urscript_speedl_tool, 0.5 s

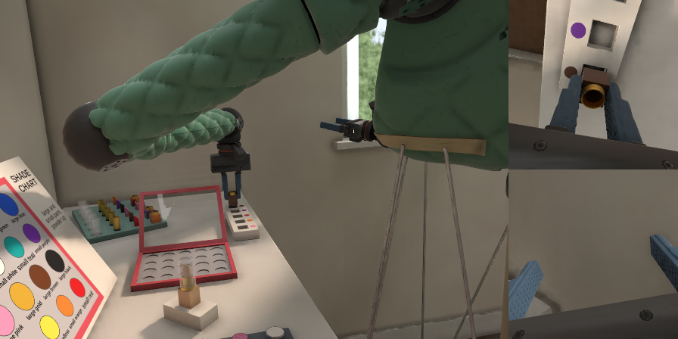R 263 152 1445, -79 -17 58, 59 -1 80, 110. L -81 315 1163, 0 100 0, -98 0 -18, 24. Base. Camera 1155, -1 20 98, 100 5 0

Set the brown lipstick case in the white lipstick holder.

speedl(in_tool([0.000, 0.000, 0.000, 0.00, 0.00, 0.00]), a=5) # right
rq_move(0) # right
speedl(in_tool([-0.001, -0.001, 0.021, 0.00, 0.00, 0.00]), a=5) # left
rq_move(213) # left
set_base([0.000, 0.000, 0.000])
